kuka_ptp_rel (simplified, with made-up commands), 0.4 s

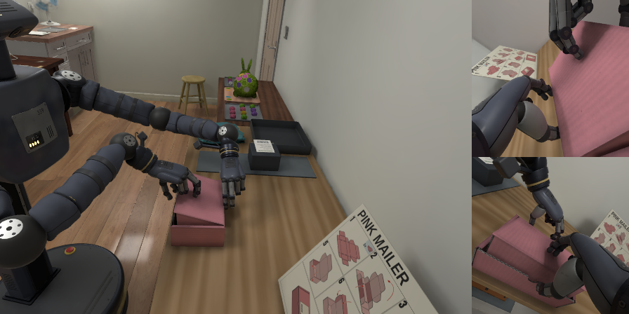R joints 73 26 -76 112 31 -81 69, 559 -3 887, 22 7 -97, 95 22 23, 62, tips 15 9 124, 24 86 125, 7 86 125, -10 40 64, -22 40 57. L joints 68 20 -55 55 -84 62 121, 692 58 846, 16 -23 -96, -23 94 -26, 60, tips 15 -9 124, 24 -84 125, 6 -84 125, -10 -40 66, -22 -39 60. Torso joints 581. Base. Camera 790 -673 1428, -10 86 -50, 98 17 8

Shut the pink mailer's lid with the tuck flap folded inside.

R: PTP_REL {A1 -1.31, A2 -0.76, A3 -0.98, A4 -0.99, A5 0.26, A6 -0.79, A7 -0.25}
R: SET_index({index_x 0.3, index_y -1.7, index_z -0.2})
R: SET_middle({middle_x 0.4, middle_y -1.3, middle_z 0.6})
R: SET_ring({ring_x 0.0, ring_y -0.1, ring_z 2.3})
R: SET_little({little_x 0.5, little_y -1.1, little_z 1.5})
L: GRIP(60.1)
